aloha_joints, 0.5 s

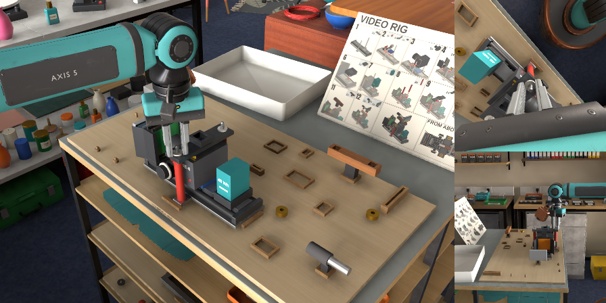R joints 25 -14 106 0 89 -68, 466 -191 154, -1 0 -100, -68 74 0, 20. Base. Camera -151 -637 665, 73 39 -57, 47 -88 -1
[0.439, -0.248, 1.845, -0.001, 1.548, -1.183, 0.18, 0.000, 0.000, 0.000]

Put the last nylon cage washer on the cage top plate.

[0.441, -0.248, 1.848, -0.001, 1.543, -1.184, 0.32, 0.000, 0.000, 0.000]
